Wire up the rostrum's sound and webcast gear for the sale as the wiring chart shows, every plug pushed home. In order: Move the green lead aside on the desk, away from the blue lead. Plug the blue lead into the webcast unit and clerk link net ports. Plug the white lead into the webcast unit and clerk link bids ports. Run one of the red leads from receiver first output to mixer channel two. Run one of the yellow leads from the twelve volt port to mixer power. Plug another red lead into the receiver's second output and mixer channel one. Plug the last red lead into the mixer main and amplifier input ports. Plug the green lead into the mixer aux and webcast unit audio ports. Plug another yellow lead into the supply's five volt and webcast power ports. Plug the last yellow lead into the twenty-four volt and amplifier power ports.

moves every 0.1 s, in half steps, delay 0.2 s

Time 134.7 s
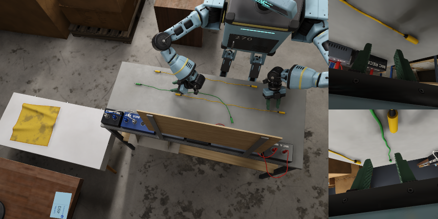C568 R470845421426564519475500403044e461765451 L620842376508579439599500513044e677762384

B500466502
B500464503
B499463503
B499463503
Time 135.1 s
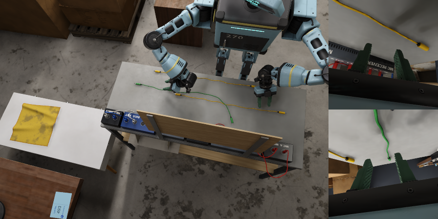C568 R458845424426564519475500403044e448765454 L608842380508579439599500514044e664762388

B499463503
B500463503
B500464502
B500466502
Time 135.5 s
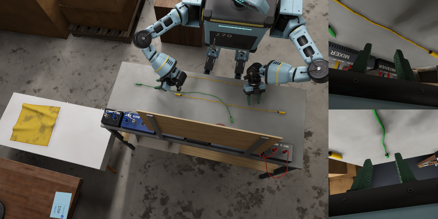C568 R443845427426564518476500403044e433765457 L594842384509579439599500515044e650762393

B500468502
B499472503
B499476502
B500480502
